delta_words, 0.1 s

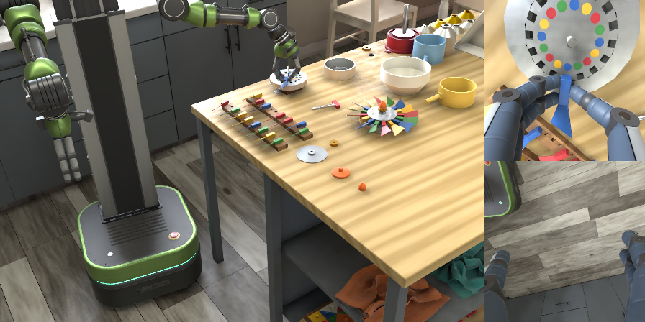R -480 764 1157, 0 100 0, 35 0 -94, 126, tips 0 -75 146, 12 74 147, -12 74 147. L 112 936 1908, -3 100 1, 98 3 -21, 7, tips 0 13 145, 12 -11 146, -12 -11 146. Base. Camera 1810, -3 56 82, 100 6 0

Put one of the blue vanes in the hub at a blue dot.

R right 0 tipaway 0 L down 5 near 1 close 7t500491497i500508497m500506498 B500500500
